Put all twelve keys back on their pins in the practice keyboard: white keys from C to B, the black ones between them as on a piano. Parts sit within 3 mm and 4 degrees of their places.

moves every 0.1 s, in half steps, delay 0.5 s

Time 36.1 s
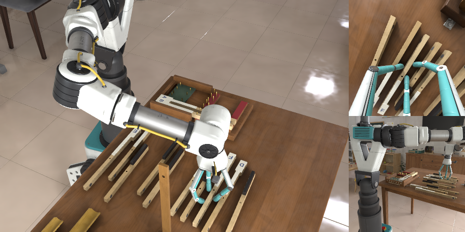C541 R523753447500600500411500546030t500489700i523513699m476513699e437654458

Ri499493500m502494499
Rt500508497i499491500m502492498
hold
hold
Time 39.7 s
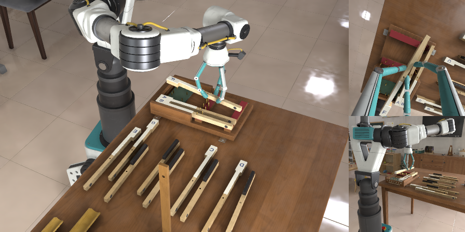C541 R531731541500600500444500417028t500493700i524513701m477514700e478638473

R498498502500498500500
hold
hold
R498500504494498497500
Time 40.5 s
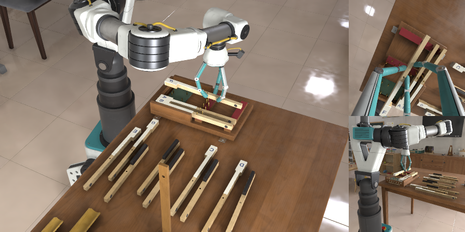C541 R531735546500600501451501413028t500493700i524513701m477514700e482640475

R498510502
R500512502
R500512502
R498514502
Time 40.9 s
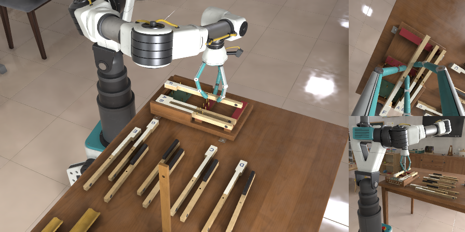C541 R531736546502600497452498412028t500493700i524513701m477514700e484639477

R498514502
R498516502
R500516502
R500514502500500502500
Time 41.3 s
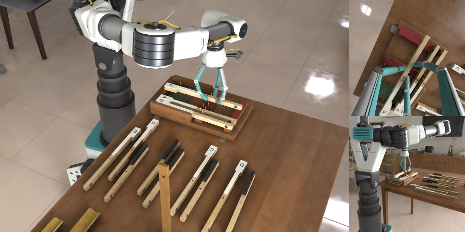C541 R531738546502600496453498412028t500493700i524513701m477514700e485640477

R500512502
R498508502
hold
hold
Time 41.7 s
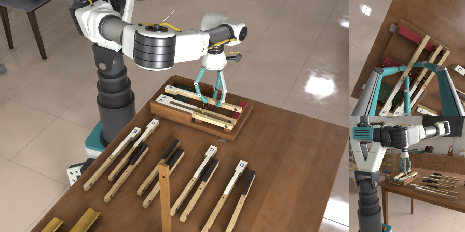C541 R531742546502600496452498412028t500493700i524513701m477514700e485642477

R498498502
hold
Rt500488500i499500499m500499500
Rt500492498i499500497
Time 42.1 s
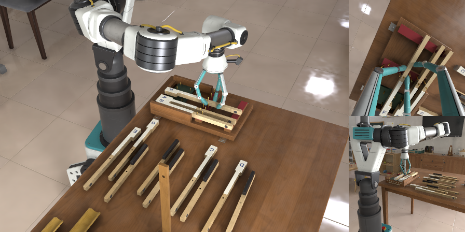C541 R531744546501600496453497412028t500493700i524513701m477514700e486643477

Rt500493497i499501496m499498499
Rt500494500i499500497
Rt500496502i500500501m499497499
Rt500499502
Ri501499502m500496500
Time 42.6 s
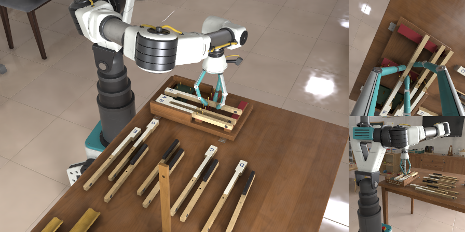C541 R531744546501600496452497412033t500485699i523513699m477514700e486643477

Rm501496500
Rm502496501
Rm502496501
hold
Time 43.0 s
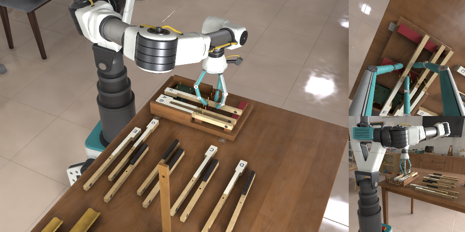C541 R531744546501600496453497412036t500480699i523514698m476514699e486643477

Rm502496499
Rm501496498
Rm501496497
Rm501496496
R498496500m501496497
R498490498m500497499
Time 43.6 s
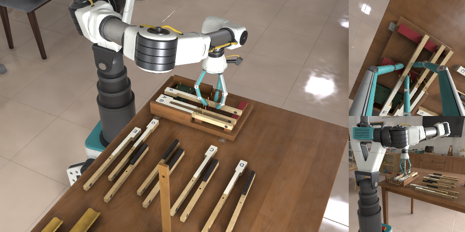C541 R531744546501600496453497412035t500481700i523513699m477513699e486643477

R496470498m500497501
R496448496500502500500m500498503e477474488
R489434475500510500500m501500503e455472476
R483434445502520500500m500502501e430474465
R469454415502534500500t500501500m500502500
R457476396502542500500
R447494391500546500500
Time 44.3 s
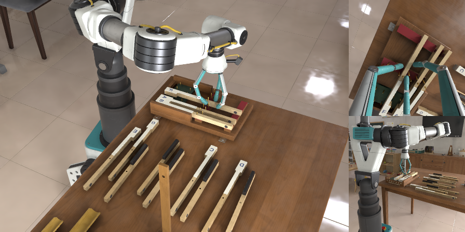C541 R531741545501600496453497412034t500481700i523513699m477511698e484641476

R441498391500548500500
R436498398500548500500
R430496402500548500500
R424498407500548500500e365534473
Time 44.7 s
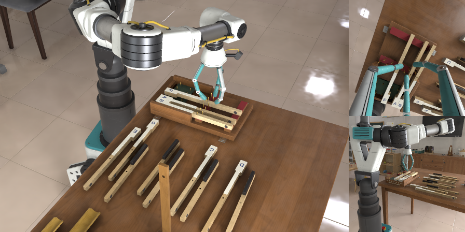C541 R528731535501600497441499419034t500482700i523513699m477513700e470638469

R419498412500548500500e360538482
R412498418500548500500e356544490
R406498423500546500500
R399498430500546500500
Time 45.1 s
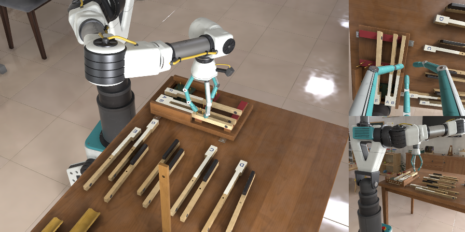C541 R518731516501600498421500439034t500482700i523513699m477513700e448644460

R395498434500548500500
R387498439500548502500
R382498443500548502500
R378498448500546502500e356582565
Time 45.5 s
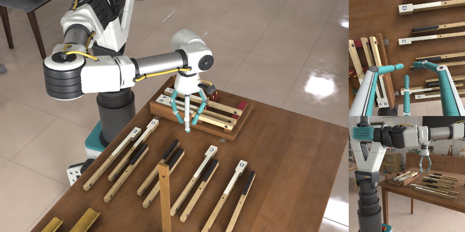C541 R506731502501600499408501461034t500482700i523513699m477513700e429649458

R373498454500546502500e361580578
R369498461500546502500e364562590
R368500467500546502500e367524598
R364506471500544502500e370492605
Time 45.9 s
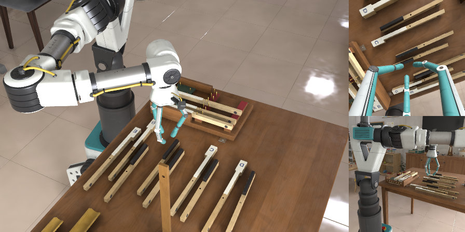C541 R488731489502600499401501489034t500482700i523513699m477513700e403660461

R369516475500540502500e382488612
R386532481500534502500e402498606
R408548487498526502500e430508589
R445554493498518502500e458508558
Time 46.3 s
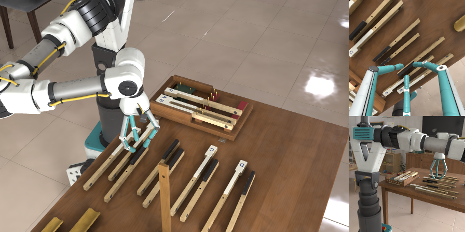C541 R464731480502600500402502520034t500482700i523513699m477513700e372675478

R472552499e479510532
R492534501
hold
R500504502
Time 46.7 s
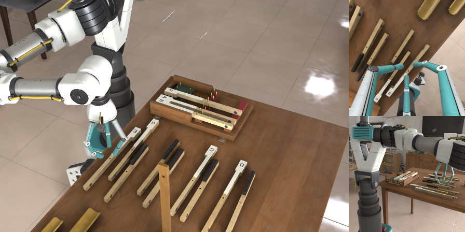C541 R444734475501600500409501540034t500482700i523513699m477513700e357674492

hold
hold
hold
hold
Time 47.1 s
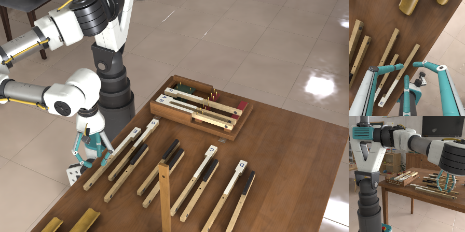C541 R437744474500600500412500547034t500482700i523513699m477513700e351675500

hold
R502496502
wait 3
R498508502
R498518500500498500500
R498528500
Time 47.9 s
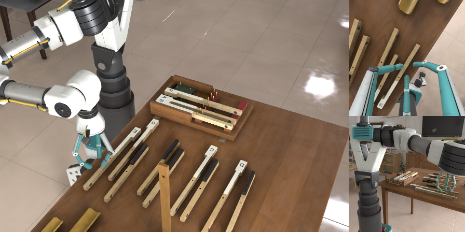C541 R437744474500600500412500547034t500482700i523513699m477513700e351675500

R498528502
R500526502e502510502
R500522502
R500516502
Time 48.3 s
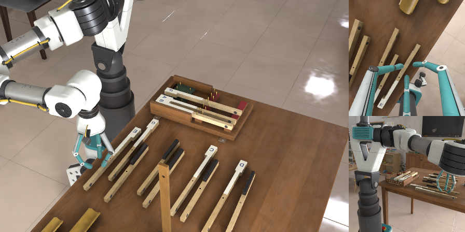C541 R437744474500600500412500547034t500482700i523513699m477513700e351675500

R500510502
hold
hold
hold
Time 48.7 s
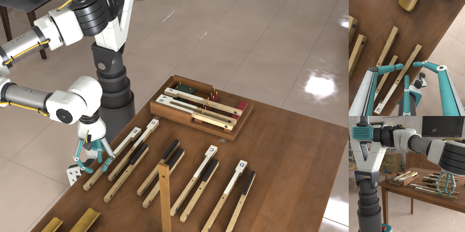C541 R437749474500600500412500547034t500482700i523513699m477513700e351675500

hold
Rt500511500
hold
hold
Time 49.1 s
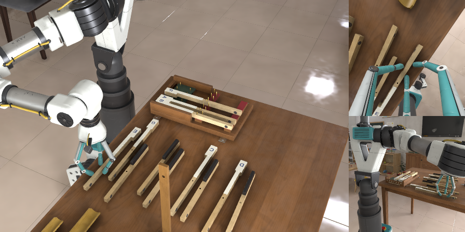C541 R437752474500600500412500547034t500482700i523513699m477513700e351676500

Rt500506499m500500499
Rt500509498i499499501
Rt500510497i499498501m500499498
Rt500510497i499496501
Ri499493500m500495499
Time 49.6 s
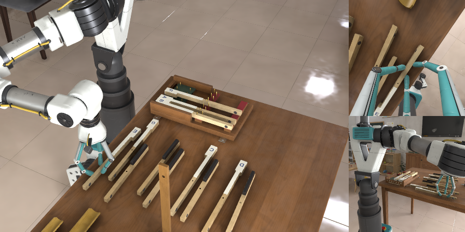C541 R437752474500600500412500547029t500490700i523514699m477513700e351676500

Rt500507496i499491498m500492500
R500498502
hold
hold
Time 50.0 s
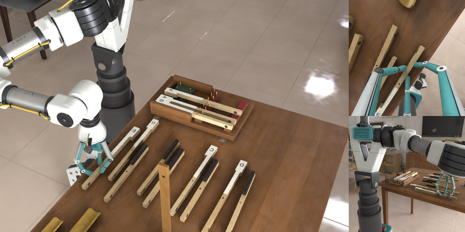C541 R437752474500600500412500547029t500494700i523516700m477516699e351676500

hold
R500474502
R502448504
R513418507500496500500e510488483
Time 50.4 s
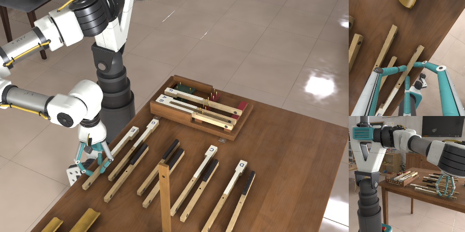C541 R437752474500600500412500547028t500493699i523514700m477514699e351676500

R531404509500492500500e525492463
R562406516500482500500e550488433
R593420523500474500500e577476404
R616444531500466500500e598468390
R626464536500462500500e614466388
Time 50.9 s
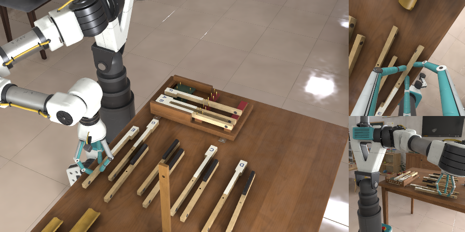C541 R437747474500600500412500547028t500493699i523513700m477514699e351675499

R629482543500458500500e624464395
R629490547500456500500e629460407
R630496553500456498500e637458418
R628496556498456498500
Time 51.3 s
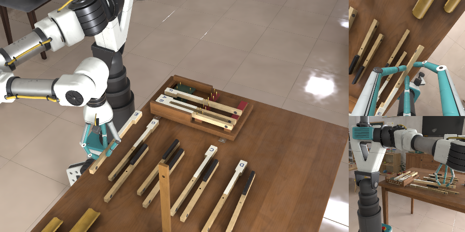C541 R448732477500600500407501536028t500493699i523513700m477514699e363671485

R625498562498456498500
R621496566500454498500
R618496573500454498500
R614496577500452496500e647462481
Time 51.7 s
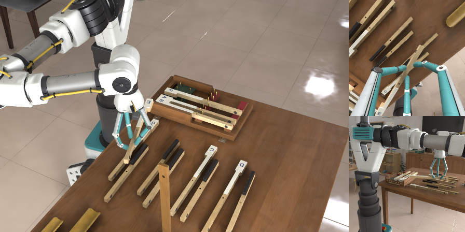C541 R468729483500600500401500515028t500493699i523513700m477514699e380666471

R609498582498452498500e644462490
R603496584498452498500
R597498589498452498500
R594498593500452498500
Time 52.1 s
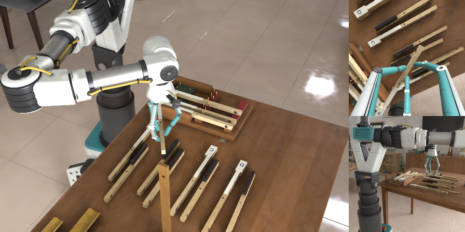C541 R490729492500600499401500489028t500493699i523513700m477514699e408658460

R588498598500452498500e630482529
R580496601500452498500e624480538
R575496605498452498500
R569498606498454498500
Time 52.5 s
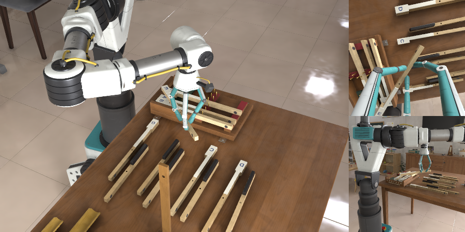C541 R511729508501600498410500457028t500493699i523513700m477514699e442650458

R560500603498458498500
R549506594498462500500
R535516571500472500500
R521526546500482498500
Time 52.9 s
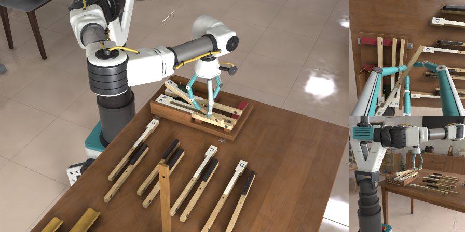C541 R525729522502600498423500436028t500493699i523513700m477514699e460647463

R508522521
R501512508
hold
R498498502
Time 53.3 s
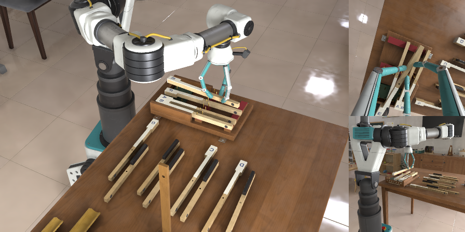C541 R536730540502600496442498418028t500493699i523513700m477514699e481646473

hold
hold
hold
hold
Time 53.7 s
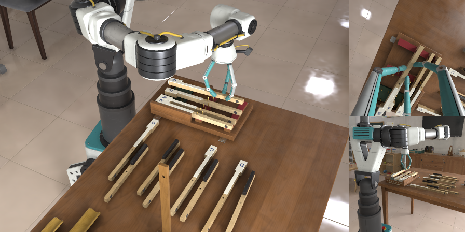C541 R539734545503600497449499414028t500493699i523513700m477514699e486648476

R496498502
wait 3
R503500506499496506500
R505504508499492508500
R505508508499492508500
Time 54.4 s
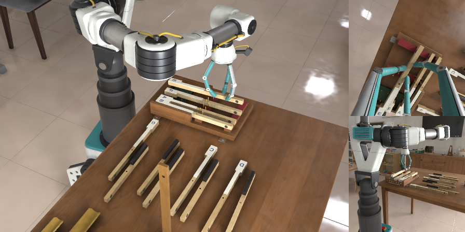C541 R539734545504600497449499414028t500493699i523513700m477514699e486648476

R502508504
R500508502
R500510502
R498512502
R498512502
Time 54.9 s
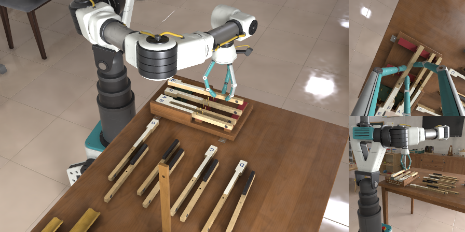C541 R539734546501600496451497413028t500493699i523513700m477514699e488648478

R498512502
R498514502e500502500
R498514504498500498500
R496512504498500496500
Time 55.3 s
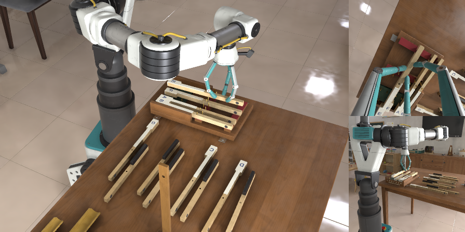C541 R539736546499600496453496412028t500493699i523513700m477514699e488650478

hold
hold
hold
hold
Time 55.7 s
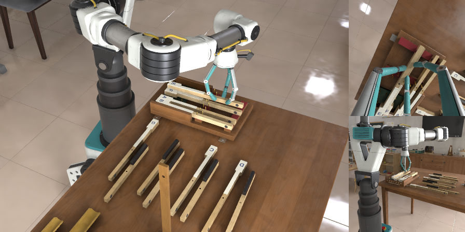C541 R539739546500600496452496412028t500493699i523513700m477514699e489650478

R498498502t500489499i504502500m496502500
Rt500491498i505503500m495503500
Rt500491498i506504500m493504500
Rt500496501i501501500m498501500
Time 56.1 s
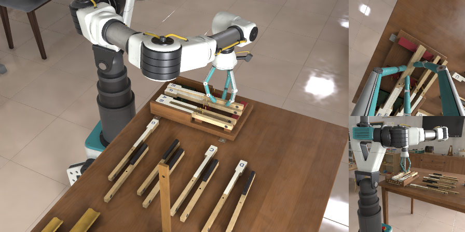C541 R539740546501600495452496412028t500493699i524513700m477514699e489650478

Rt500499502i499500500m501499500
Ri498499500
Rt500501501
hold
